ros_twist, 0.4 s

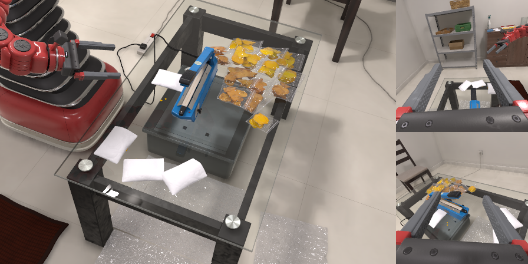R 576 -409 377, 71 64 -29, 57 -77 -30, 80. L 708 75 552, 15 -99 -7, -99 -15 -4, 80. Camera 1060 -1171 1159, -18 61 -77, 93 36 7

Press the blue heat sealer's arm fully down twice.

right_twist: {linear: {x: 0.000, y: 0.000, z: -0.111}, angular: {x: 0.00, y: 0.00, z: 0.00}}
right_gripper: {position: 0.080}
left_twist: {linear: {x: -0.001, y: -0.001, z: -0.109}, angular: {x: 0.00, y: 0.00, z: 0.00}}
left_gripper: {position: 0.080}
